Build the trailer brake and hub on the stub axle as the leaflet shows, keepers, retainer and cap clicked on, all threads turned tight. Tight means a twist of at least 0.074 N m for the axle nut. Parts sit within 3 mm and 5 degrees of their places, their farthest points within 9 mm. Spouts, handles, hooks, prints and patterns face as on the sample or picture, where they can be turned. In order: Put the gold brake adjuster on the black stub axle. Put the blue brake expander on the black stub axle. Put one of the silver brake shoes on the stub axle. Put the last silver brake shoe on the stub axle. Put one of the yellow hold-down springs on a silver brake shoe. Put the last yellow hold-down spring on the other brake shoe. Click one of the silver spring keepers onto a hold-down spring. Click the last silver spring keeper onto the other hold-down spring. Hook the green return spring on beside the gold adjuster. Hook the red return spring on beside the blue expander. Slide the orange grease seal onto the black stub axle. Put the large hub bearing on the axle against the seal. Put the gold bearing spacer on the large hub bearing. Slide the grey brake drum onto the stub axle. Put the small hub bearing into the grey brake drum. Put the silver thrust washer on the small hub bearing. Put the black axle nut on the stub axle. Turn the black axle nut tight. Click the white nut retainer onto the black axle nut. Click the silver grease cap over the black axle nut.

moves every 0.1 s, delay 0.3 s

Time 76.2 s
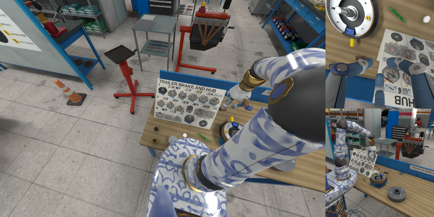C559 R593622335503600503413501549030t500477647i521512646m480511646e553527270 E514559

R472488549501491500500
R472493549501491500500
R472499549501490500500
R473505549501490500500
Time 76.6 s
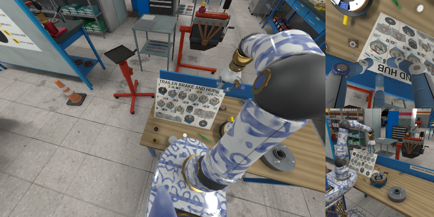C559 R583613354502600503407501536030t500477647i521512646m480511646e552530280 E514559

R472512549501491500500
R473517548501491500500
R474522546501491500500
R476526544501491500500
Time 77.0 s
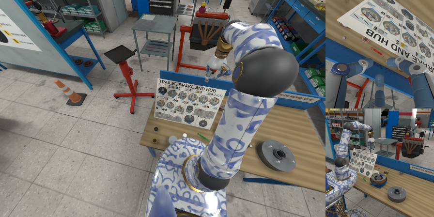C559 R572612375502600503403501523030t500477647i521512646m480511646e551537295 E514559

R477532541501491500500
R479538537501490500500
R483544532501490500500
R486548527502491500500
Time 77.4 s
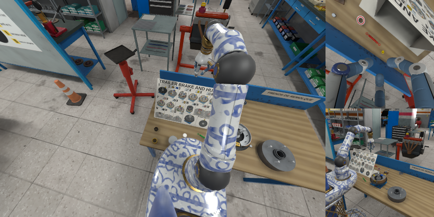C559 R561620394502600503401501511030t500477647i521512646m480511646e550550313 E514559

R490553520502491499500
R494555512501490499500
R498557506501490500500
R500557503501491500500e498520509
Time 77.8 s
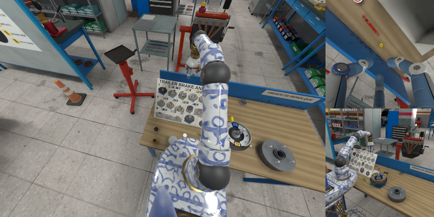C559 R553637408501600504400501497030t500477647i521512646m480511646e548566325 E514559

R500556500501491500500
R500552499501492499500
R501543499501494500500
R501530500501497500500
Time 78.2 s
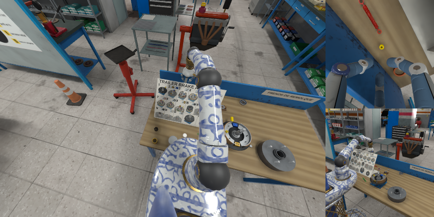C559 R551661412501600504401502483030t500477647i521512646m480511646e547577331 E514559

R501516500
R500504500500499500500
hold
R501499500500500500500
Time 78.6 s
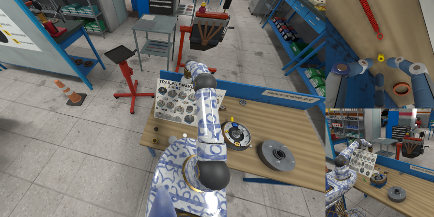C559 R552679412501600505403502474030t500477647i521512646m480511646e547585334 E514559

hold
hold
hold
R500500500
hold
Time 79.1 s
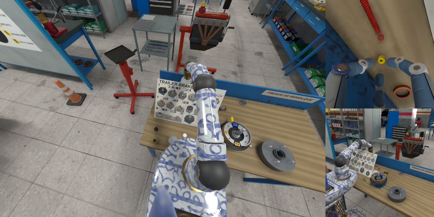C559 R552680412501600505403502474030t500477647i521512646m480511646e548586334 E514559

hold
R500507499497500500500
R499513499495500501500
R499516499496500501500
R500513500
R500508500
hold
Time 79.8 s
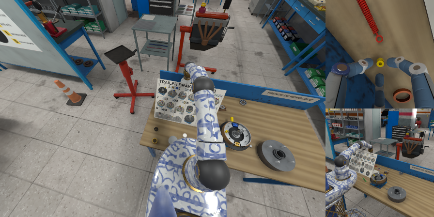C559 R552684412500600501403500474030t500477647i521512646m480511646e548591335 E514559

hold
Rt500503500i498499500m502499500
Rt500505500i496498500m504498500
Rt500505500
Rt500505500i496498500m504498500
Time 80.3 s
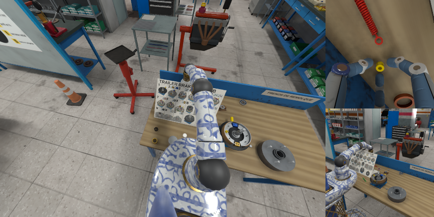C559 R552687412500600500403500474030t500477647i521512646m480511646e548595336 E514559

Rt500505500i496498500m504498500
Rt500505500i496498500m504498500
Rt500505500i496497500m504498500
Rt500505500i496497500m504497500
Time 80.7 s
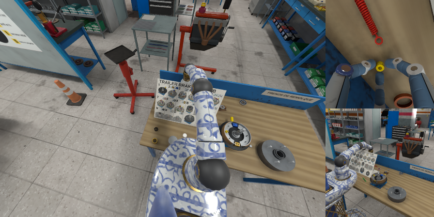C559 R552687412500600500403500474020t500483647i517510646m484509647e548595336 E514559

Rt500501500i500499500m504497500
Rt500504498i496497498m504498498
Rt500508495i490494494m510494494
Rt500511495i487493493m511494493
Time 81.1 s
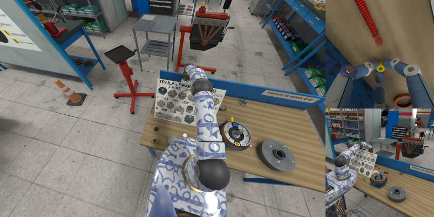C559 R552687412500600500403500474013t500488647i514508647m487507647e548595336 E514559

Rt500509495
hold
Ri489494494m511493493
hold
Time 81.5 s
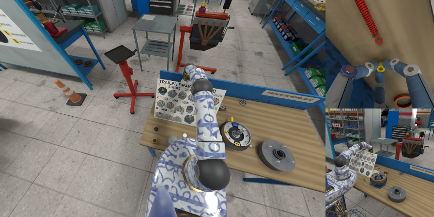C559 R552687412500600500403500474010t500489646i513507646m488507647e548595336 E514559

hold
R500486500500501500500
R501471499
R504457498500502500500
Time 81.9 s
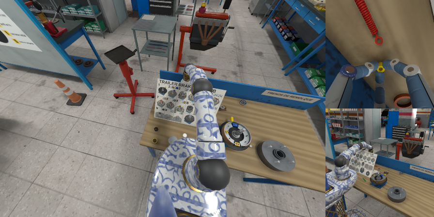C559 R552687412500600500403500474010t500489646i512507646m488507646e548595336 E514559

R509451496500504500500
R518450492500505500500t500509496i488493494m512494494
R527454487499504500500t500510495i487492492m514493492
R536462484499504500500t500512494i485492491m515492491
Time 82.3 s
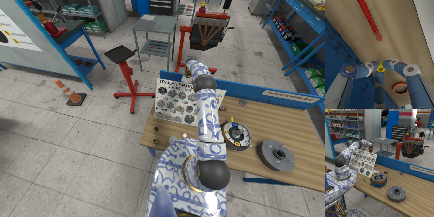C559 R553674411500600501403500476010t500489646i512507646m488507646e548588335 E514559

R542472481500504500500i484492491m516491491
R547481479500505500500t500510495i487493493m514492492
R550488477499505501500t500508496i490495494m511494493
R551493477499504501500
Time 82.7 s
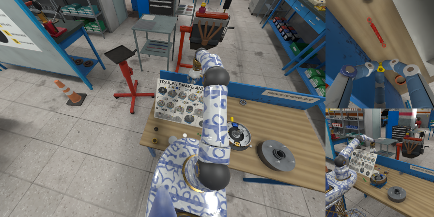C559 R565656406500600501402500482010t500489646i512507646m488507646e553573329 E514559

R551495477500504500500e519488487
R551494476500504499500
R551494476500504499500
R551495477500504500500
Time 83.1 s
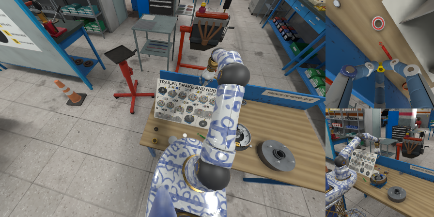C559 R585652396499600501401499489010t500489646i512507646m488507646e563564322 E514559

R551496477500505500500
R551495477499505500500
R551494477499504500500
R550495476500504500500
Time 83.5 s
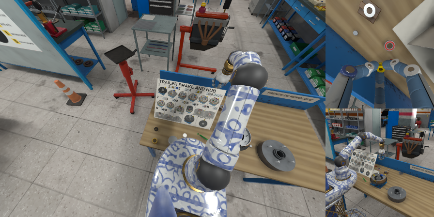C559 R606650386499600501400499495010t500489646i512507646m488507646e571561317 E514559

R550495476500504500500
R549496474500505500500
R548497472500505500500
R545498467500504499500
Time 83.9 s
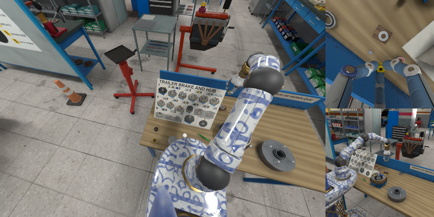C559 R630647375499600501400499502010t500489646i512507646m488507646e584562311 E514559

R540499462500504499500
R532502456500504500500e511491482
R523504451500505500500
R511507447500505500500
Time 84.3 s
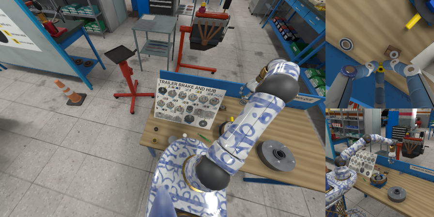C559 R646646363499600501400499508010t500489646i512507646m488507646e591563307 E514559

R500509446500504500500t500509496i489494495m512493494
R490511447500504500500
R483512449499504500500t500510495i487493493m514492492
R479512450499505500500t500511494i485492492m516491491
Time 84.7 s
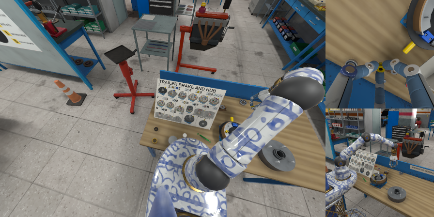C559 R654649342499600502401499514010t500489646i512507646m488507646e594557298 E514559

R478512450499505501500t500512494i484492491m516491490
R479512452500504501500
R480512455500504501500i485492491
R484512464
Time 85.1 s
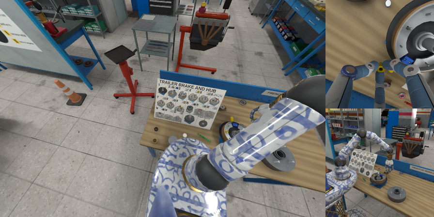C559 R646654321500600502402499521010t500489646i512507646m488507646e590546288 E514559

R489511475499502500500
R494507487t500509495i487493493m514492492
Rt500507496i490495495m512493494
hold
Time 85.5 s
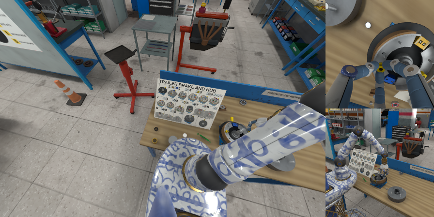C559 R639659304499600503403498525009t500490646i512508646m488507646e587540279 E514559

hold
hold
R500502501499500500500
R501503501499500499500
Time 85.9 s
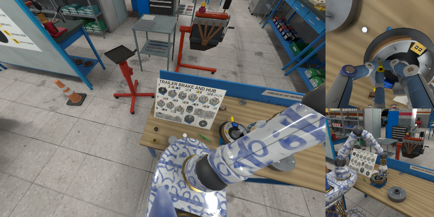C559 R638661302499600502403499526010t500489646i512508646m488507646e586540278 E514559

R501504501499500499500
R500505500
R500505500
R500505500
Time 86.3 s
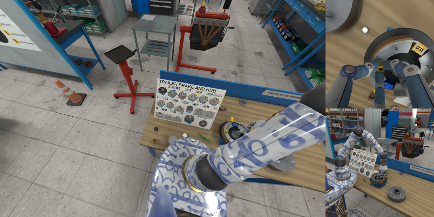C559 R638661302500600501403500526010t500489646i512508646m488507646e587540279 E514559

R500505500i490494495m513494493
R499505500
R500505500
R500506500t499508497i488493493m514492492e501503505
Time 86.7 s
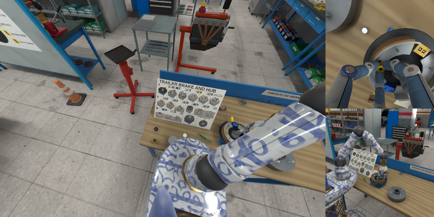C559 R638664302500600501403500526010t500489646i512508646m488507646e588541280 E514559

R500499500t499509496i485492491m516490490e499500500
Rm516489489e500499498
hold
hold
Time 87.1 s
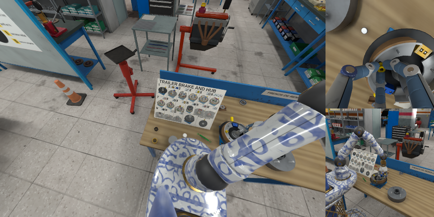C559 R638665302500600501403500526009t500491645i513508646m488508646e588542281 E514559

Rm516491490
hold
Rt500505497i491496496m509495495
Rt500501500i499500500m501499500
Rt500499500i501500500m499500500
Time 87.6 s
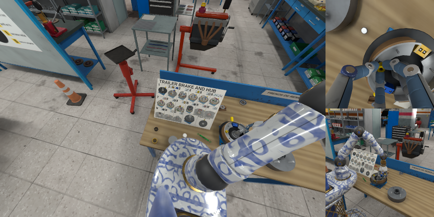C559 R638664302500600501403500526009t500490646i512507646m488507646e588542280 E514559

Rt500498500i501501500m499500500
Rt500497500i501501499m499500499
Rt500496500i502501499m498501499
Rt500494501i503501499m497501499
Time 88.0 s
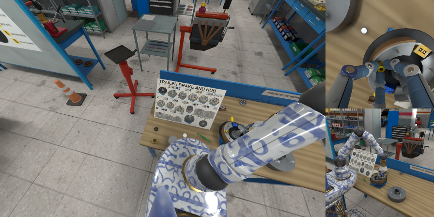C559 R638664302500600501403500526012t500490646i513508647m487509647e588542280 E514559

Rt500494501
Rt500494502i501500500m499500500
R501500500t500494502i499500500m501500500
Rt500493502
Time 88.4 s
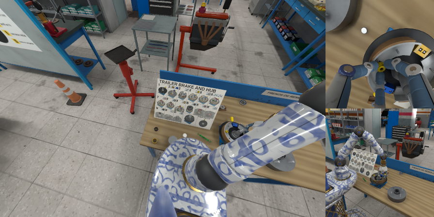C559 R638664302500600501403500526015t500488645i515509646m485509646e588542280 E514559

Rt500493503
Rt500493503
Rt500493503
Rt500492503
Rt500492504
R501500500
R502495500t500491504
R503485499
R509481494500502500500
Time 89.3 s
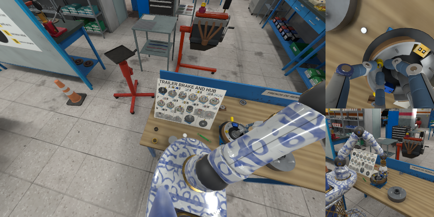C559 R638664302500600501403500526017t500486645i516509646m485510646e588542280 E514559

R518486486500506500500t500501499m499500500
R527500480500508500500t500509499i498498501m502498501
R529517478500509500500
R524530481499509500500t500507499i497498501m503498501
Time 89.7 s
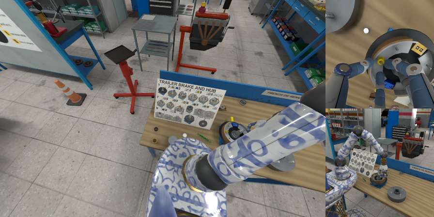C559 R639659301500600501404500527023t500478648i515509646m485510646e586540278 E514559

R517537487499509500500t500507499i496498500m504497500
R510537492500508499500t500506499i495497500m505497500
R505531496500505499500t500505500i495497500m505497500
R501521498500503499500t500505500i495497500m505497500
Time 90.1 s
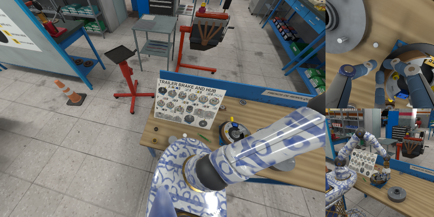C559 R650664293500600500408500539014t500486647i514508647m486508647e594545278 E514559

R500510500t500505500i495497500m505497500
Ri495497500m505497500
Rt500504498i495497497m505497497
Rt500506497i493496496m507496496
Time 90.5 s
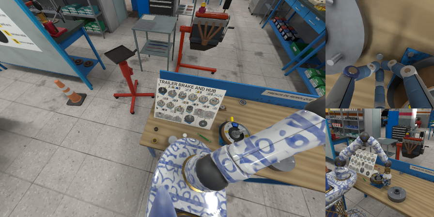C559 R652677291500600500411500546002t500492647i509505647m491505647e602553279 E514559

hold
Rm507496497
R499500500
hold
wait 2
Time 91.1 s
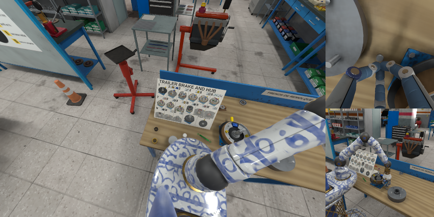C559 R653678291500600500411500546000t500494647i507504647m493505648e602553280 E514559

R500506500m506496496
R501512500t500505497
R501515500
R501513500
R500507500m506497497
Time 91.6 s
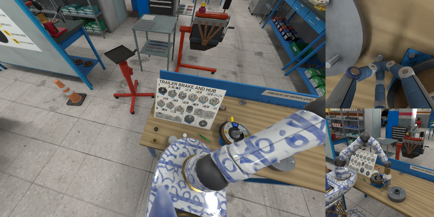C559 R652679291501600500411500546000t500494647i507504647m494504648e603553280 E514559

R500502500t500504498i494497497
hold
Rm505497497
R500500500
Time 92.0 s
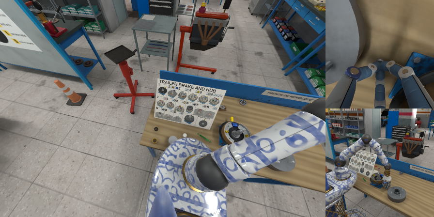C559 R653684291500600500411500546000t500494647i507504647m494504647e605557280 E514559

R500502500
R500504500500500501500
R500504500
R500504500
R500500500i495497497
hold
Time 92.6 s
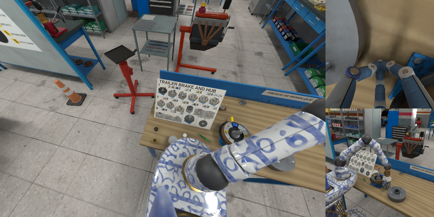C559 R653685291500600500411500546000t500494647i507505647m493505647e606557281 E514559

R499500500
hold
hold
hold
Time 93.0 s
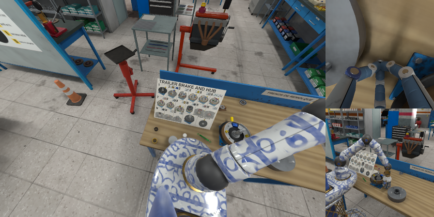C559 R653685291500600500411500546000t500494647i507505647m493505647e606557280 E514559

R498501495i495498497
R496502489t500503498
R495502485t500506497i493496496m508496495
R494502485t500507497i492495496m509495495
R494501484
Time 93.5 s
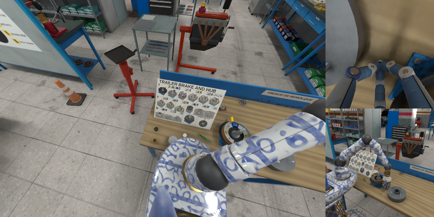C559 R652685290500600500411500546000t500494647i506505647m493505647e606557280 E514559

R494501484
R494502483m509494495
R494502484
R494502484t500508497i491494496
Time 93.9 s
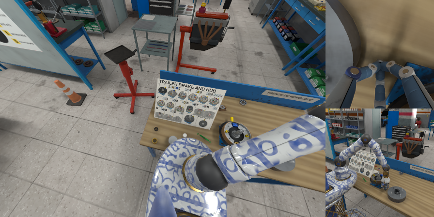C559 R650685285500600500411500546000t500494647i506505647m493505647e606555276 E514559

R495502486
R496502491
R498502496t500507496i492494495
hold
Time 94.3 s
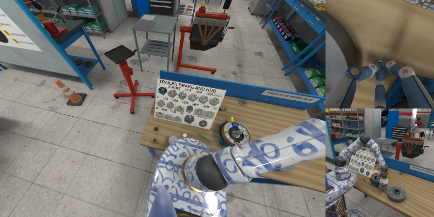C559 R648685278500600500411500546000t500494647i506505647m493505647e606554272 E514559

Rt500508496i491493494m511493494
Rt500507496i492494495m509494495
R501499501t500505497i494496496m507495496
R501495502t500500499i499498498m502498498
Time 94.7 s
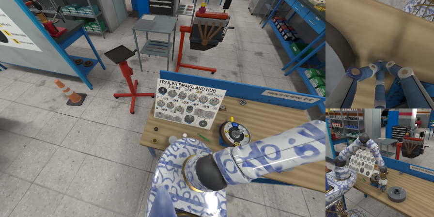C559 R647685276500600500411500546000t500495647i506504647m493505647e606553271 E514559

R501486502t500497499i502500499m499500499
R500475501t500497499m498500499
R500465500
R500459500t500499500
